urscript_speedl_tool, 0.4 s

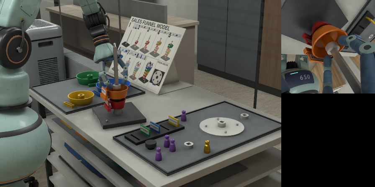R -108 481 1418, 27 89 -37, 50 -46 -74, 99, tips 0 -112 126, 27 14 148, -27 14 148. Base. Camera 1389, -1 34 94, 100 3 0

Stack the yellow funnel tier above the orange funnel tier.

speedl(in_tool([0.001, 0.000, -0.003, 0.00, 0.00, 0.00]), a=5)
rq_move(62)
set_thumb([0.000, 0.015, 0.011])
set_index([0.029, 0.020, -0.002])
set_middle([-0.032, 0.018, -0.002])
set_base([0.000, 0.000, 0.000])
